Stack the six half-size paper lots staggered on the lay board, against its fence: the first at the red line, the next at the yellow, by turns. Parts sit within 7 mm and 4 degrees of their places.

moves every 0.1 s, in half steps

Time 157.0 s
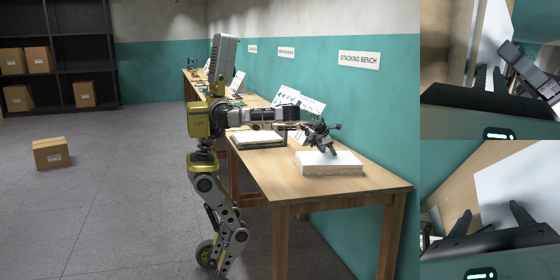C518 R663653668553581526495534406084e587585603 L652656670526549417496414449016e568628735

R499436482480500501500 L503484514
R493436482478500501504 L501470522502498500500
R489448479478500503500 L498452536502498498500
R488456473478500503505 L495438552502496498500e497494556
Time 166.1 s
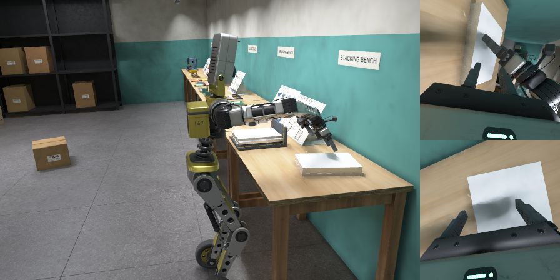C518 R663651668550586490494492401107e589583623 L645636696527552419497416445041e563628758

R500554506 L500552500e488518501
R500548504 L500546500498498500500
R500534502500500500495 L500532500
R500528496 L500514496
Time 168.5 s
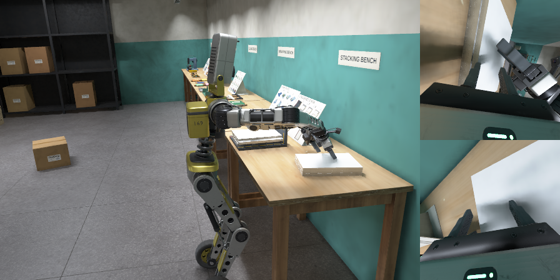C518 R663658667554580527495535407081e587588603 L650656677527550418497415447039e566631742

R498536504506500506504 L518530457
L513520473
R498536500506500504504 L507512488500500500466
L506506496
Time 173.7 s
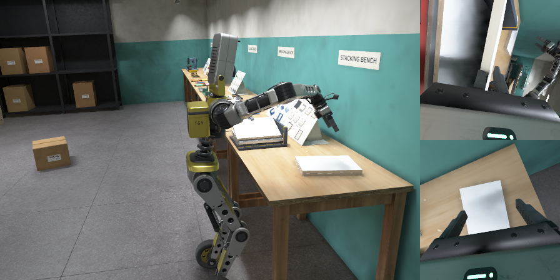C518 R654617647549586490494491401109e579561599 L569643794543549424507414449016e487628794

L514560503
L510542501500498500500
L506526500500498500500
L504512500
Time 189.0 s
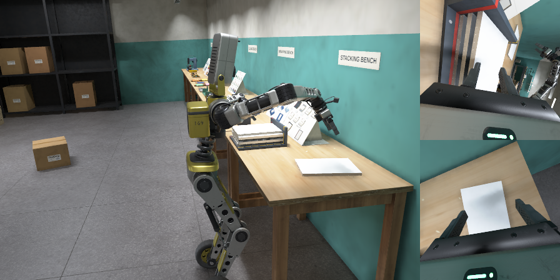C518 R655622648550586490495492400107e580562599 L578639809544554428507418443041e499615802

R506516506 L566484418500504500500
R506516506 L568484416498504500500
R504516506 L568484416498504500500
R504516506 L567484414498504500500
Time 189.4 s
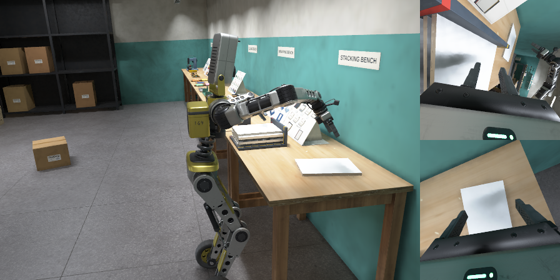C518 R656626649549586490495492400107e582564601 L593635791541554426505418443041e505617801

R506514506 L567482414
R506514508 L569484414500504498500
R506516508 L569484414500504498500
R506518508 L567484414498504500500
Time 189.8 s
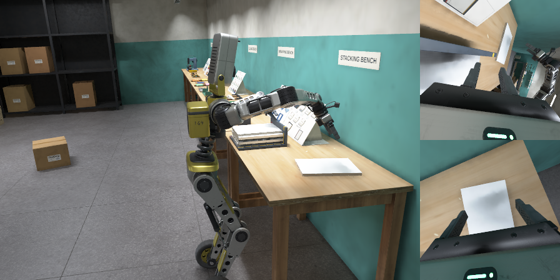C518 R657628650549586490495492400107e583566603 L606632775539553425503418443041e518621798

R504518508 L563486412498504500500
R505524512 L557494409
R507530518 L551502407500504498500
R507534524 L545508403
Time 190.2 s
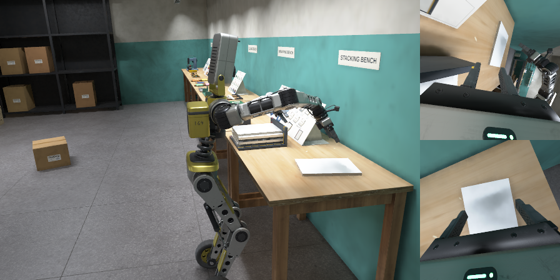C518 R659635654550586490495492400107e585569606 L621631753536553423501417444041e531625792

R507538526 L543514402500504500500
R507540526 L539516400500504500500
R509540526 L539514400500504500500
R507538526 L539514402500504500500e548508455
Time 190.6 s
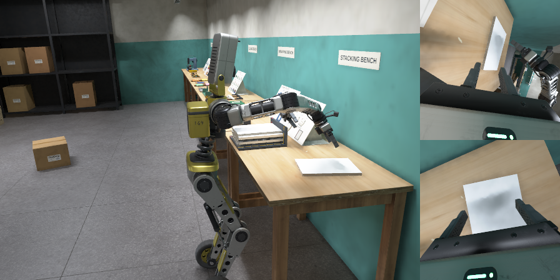C518 R660643659549586490495492400107e587574612 L630634731533553422500417444041e542629782

R507538524 L541514402500504500500e550504453
R507540524 L539514402500504500500
R509540526 L539514402500504500500
R507538526 L539514404
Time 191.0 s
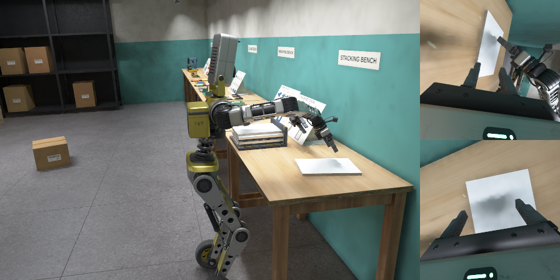C518 R662652665549586490495492400107e589580619 L639637710531553421498417444041e554630771

R507536524 L535514410500502498500
R505528518 L526510432500502498500
R503518512 L518506457500502500500
L509502479
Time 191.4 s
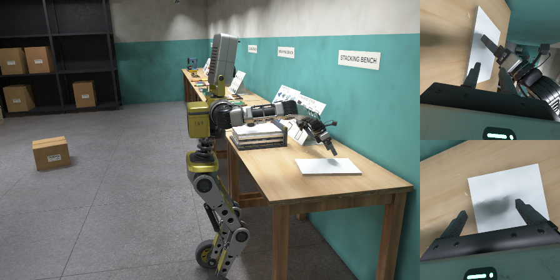C518 R663657668549586490495492400107e589585624 L645639697529553420497417444041e561629760

hold
hold
hold
R502512504500502502500 L500512498502500500500
R502528506500502506500 L500526496
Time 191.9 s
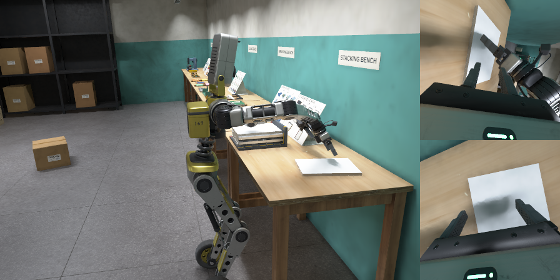C518 R663658668549586490494492401107e589586625 L645640696530553421497418443041e561629760

R500548508500500508500 L502546496504502502500
R500556504500500506500 L502558496
R498548504 L502548494504502500500
R500534500500500500495 L500534496
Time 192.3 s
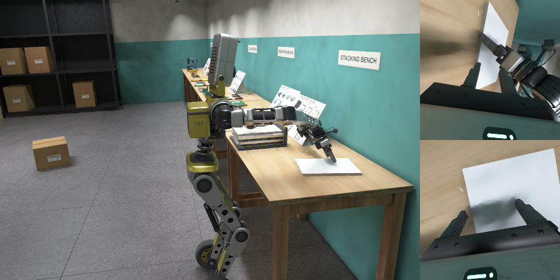C518 R663669669545589490494492401107e589594629 L645651695528556422497419441041e561632757

R500530496 L500516496502500500500
R500528492498500500495 L500506496
R500530492 L502500496
R500534496500500504495 L502502496
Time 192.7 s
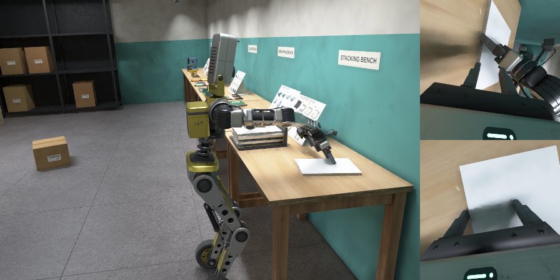C518 R663671669546588488494489401097e589596630 L644652694528556422496420441041e561632756

L502502494
R498532498504498502495 L504504494
L506504494
R498532498506498504495 L504502496
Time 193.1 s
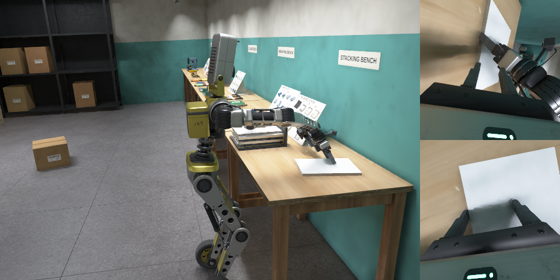C518 R663671669547587486494488401094e589596631 L644653694528556422496420441041e561632756

R498530498514500503500 L504502496
R498526498522500503500 L504502496
R498522498530498502500 L504502494
R498522498536498502504 L504502492
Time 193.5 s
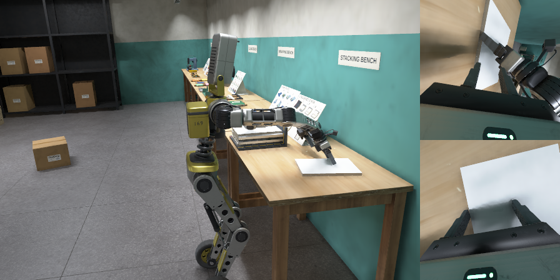C518 R663670668547588494494497400093e589594625 L644652692528556422496420441041e561632755

R498522498538498502500 L505508488
R498522498540498502504 L509516483
R498524498540498502500 L513522477
R498524498540498502504e491520442 L514524471
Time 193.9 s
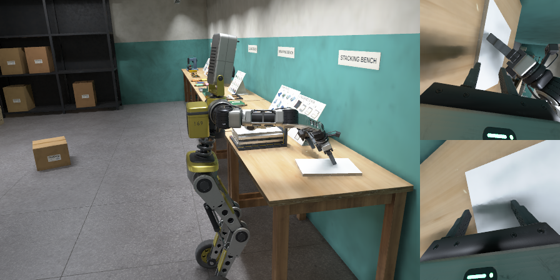C518 R663667667548587514494520402089e589593613 L645655689528556422496420441041e562633752

R498526500542498502500e487528443 L516528463
R498528500542498500504e485534445 L520536457
R496532502530498500500 L521542449
R496536504516498503504 L523542447500500500493
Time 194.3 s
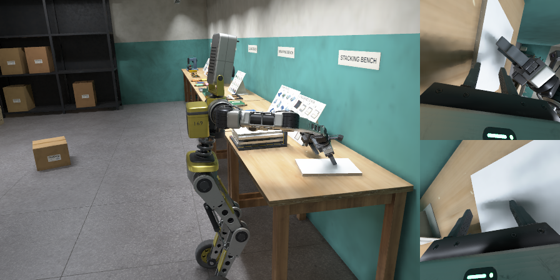C518 R663665666549580533495541409083e587594603 L648661679528556422496420441041e565632743

L523538453
R496538506506500504504 L520532461
L513524473
R496538502504500506504 L507514488502498502466
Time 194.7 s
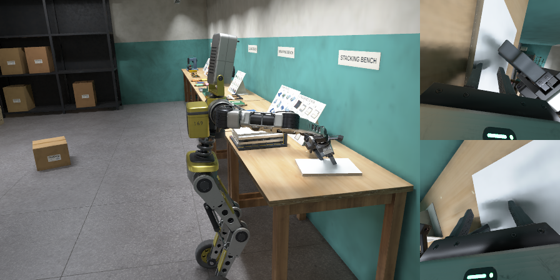C518 R663665667550580535496542409078e587595603 L652667671528556422496419441034e568629733

L506506496
R496538500504500506504
L506504500500500500500
R496536496502500506504
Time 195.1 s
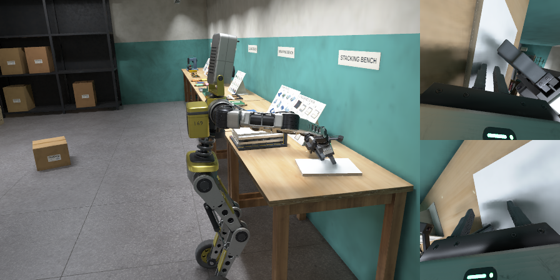C518 R663665667549579536496543410073e587595603 L652667670528556422496420441016e568628733

L506502500
R496536494
hold
hold
R496524492496502504510
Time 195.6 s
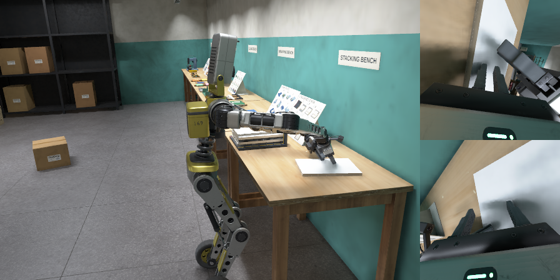C518 R663665668549579537496544410071e587596603 L652667670528556422496420441016e568628733

R497510490492502504513
R499488480486502505500 L506500502
R499460474480502503511 L504494506
R499438480478502501500 L503484512
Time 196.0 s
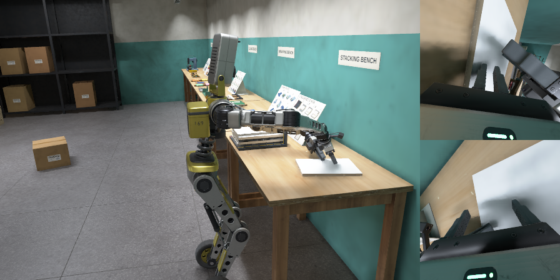C518 R663661665548583528495535406093e587591603 L652667670527556422496419441016e568628733

R495438484478502501504 L503470522502496500500
R491448478478500503500 L500452534500496500500
R489456475478500503504 L497436548
R489460475480500503500 L495424562498496498500e494494568
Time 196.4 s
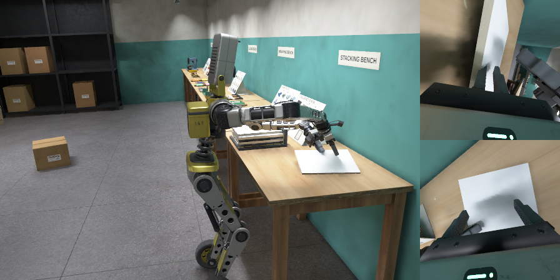C518 R662650661548587516495521402101e587581604 L652660676529557423498420440016e567629741

R489460475480500503503 L494418572498494498500
R488460473480500503500 L492414575498494500500
R489460475480500503503 L494414574498494500500
R489462475480500503500 L496412574498494498500
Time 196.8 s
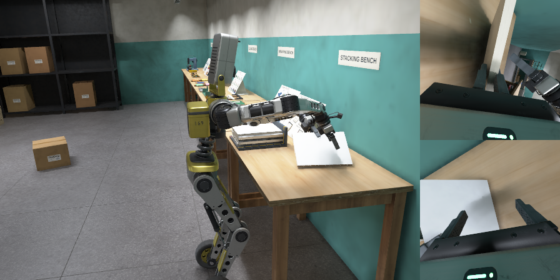C518 R660641655546589501494504400107e586575604 L650641694532558425501421439016e565625755

R489462477480500501500 L494412574496494498500
R489464479486500501500 L490412573496494498500
R489466483490500501500 L482420571
R491470486 L468430570
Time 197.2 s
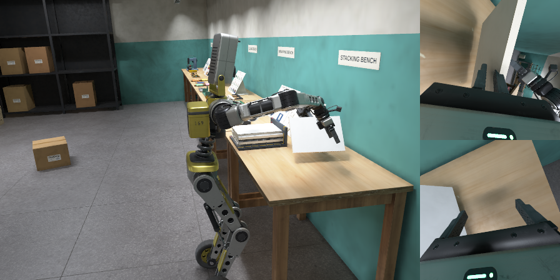C518 R657633650545589491495493400107e584569603 L647624710535559427503421438016e563620766

R491474490498500500500 L452442569
R490476493 L434458566496504498500
R490474493 L419468563496508498500e445506565
R491474490e492482494 L413472561496508500500e439504563
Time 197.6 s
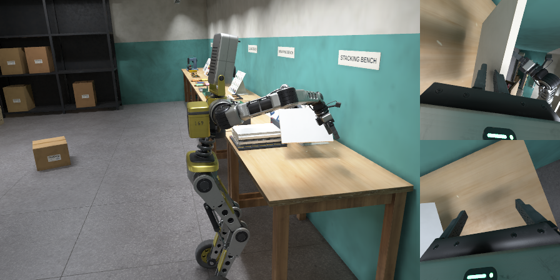C518 R656627648545589490495492400107e582566601 L633615724533558426501421439016e554619779

R491476490 L411472561498508500500e435504560
R494482494 L409474561498508498500e431502556
R496486496 L409476563496508498500e427498554
R496490496 L411478565496508500500e425492550
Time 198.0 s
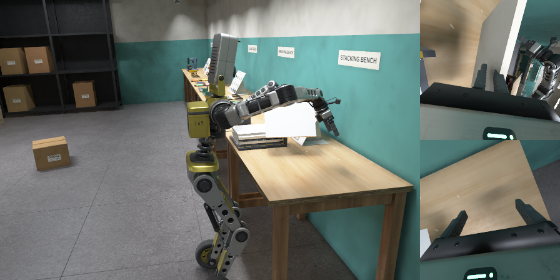C518 R655623647545589490495492400107e581563600 L613610737529558424497421439016e539619791

L414478567496508500500
L416480569496506498500
R500500500 L418482573496506500500
L418482575
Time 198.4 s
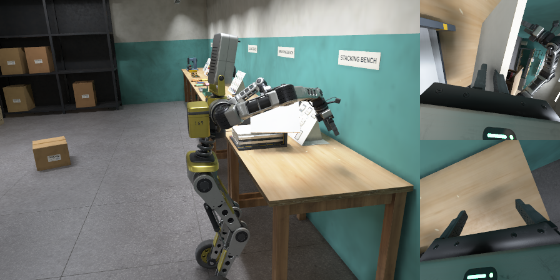C518 R654622646545589490495492400107e581563599 L595607752524558422494421439016e522615800

L420482575498504500500
L424486576498500498500e425496512
L430488582496494498500e446524497
L441494589496484500500e453532491
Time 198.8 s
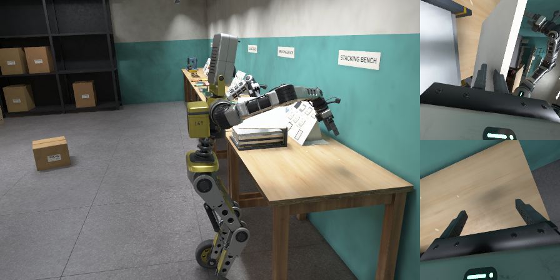C518 R654622646545589490495492400107e581563599 L579604766524558422493421439016e506614802

L449498595496476500500e450522493
L459510592496472500500e444514493
L469522584494472500500e443512491
L482544565492478500500e453520487
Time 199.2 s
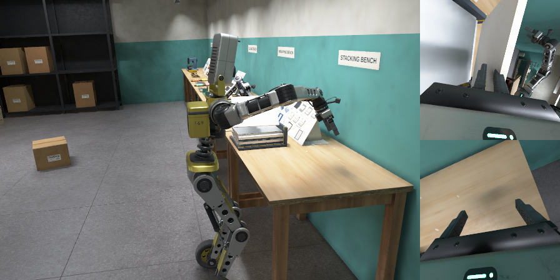C518 R654622647545589490495492400107e581563599 L568606787539558428506421439016e494618801

L490566545490486499500e459524484
L501588526488492499500e463526482
L507600512488498501500e477528481
L512600505488502501500e491526484
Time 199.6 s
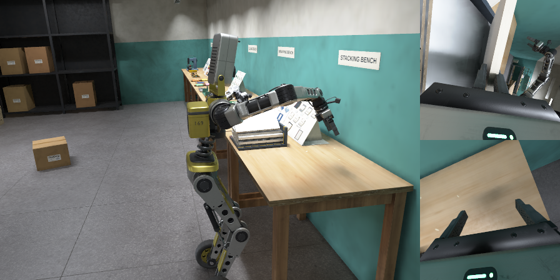C518 R654622646545589490495492400107e581563599 L568624793545552427508417445016e487624797

L516592505490502501500
L516578503494500500500
L514560503496500498500
L510542501
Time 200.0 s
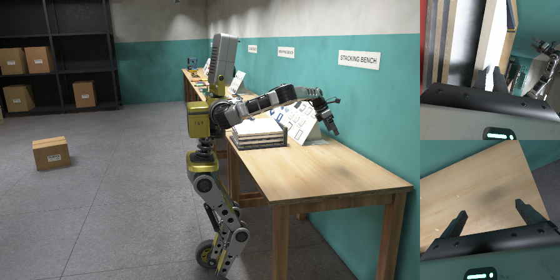C518 R654622647545589490495492400107e581563599 L571640794544548424507414450016e489628795

L508526502
L504514500
L504506500
hold
hold
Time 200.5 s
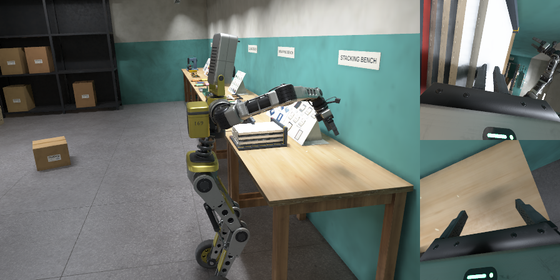C518 R654622646545589490495492400107e581563599 L571645794544546423506413452016e490629794

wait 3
R504502502
hold
hold
R500500500
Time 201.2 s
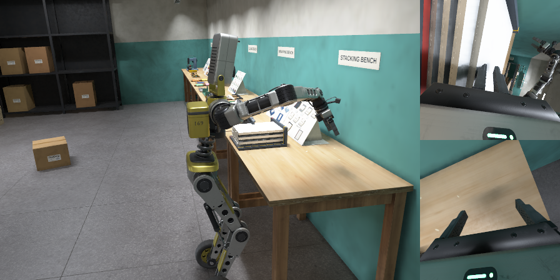C518 R654622647545589490495492400107e581563600 L571645794544546423506413452016e490629794

hold
L504504500506500502510
L504500500514500501504
L504494500516500501506
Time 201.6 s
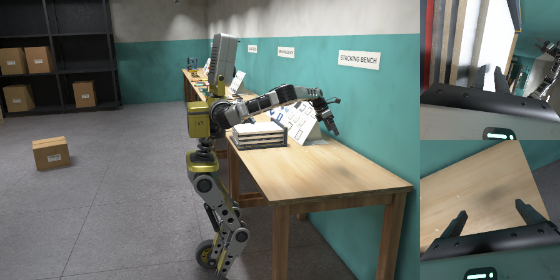C518 R654622647545589490495492400107e581563599 L572645794543551425507416447020e490628795

L500490500512500501500
L498492506506500502500
L499496516
L498494534502500500500
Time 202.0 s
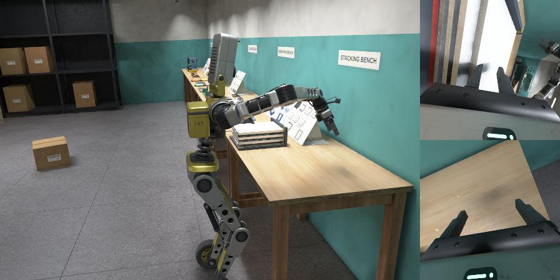C518 R654622647545589490495492400107e581563599 L572644797543554427508418444032e490626796

L495490554
L494480564500500500508
L494464568
L494448566
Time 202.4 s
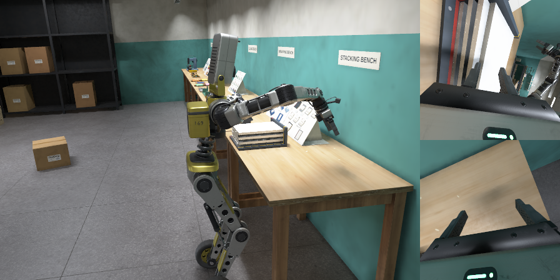C518 R654622647545589490495492400107e581563599 L570637811543554427508418443040e495619800

L493432558e523432525
L495424548
L496422542
L498432534
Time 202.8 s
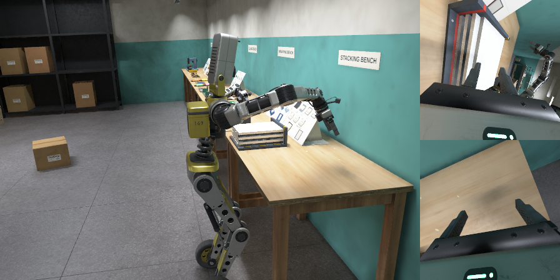C518 R654622647545589490495492400107e581563599 L569623820543554428508418443040e500604805

L497450524
L499472514e508462504
L498490506e502480502
hold
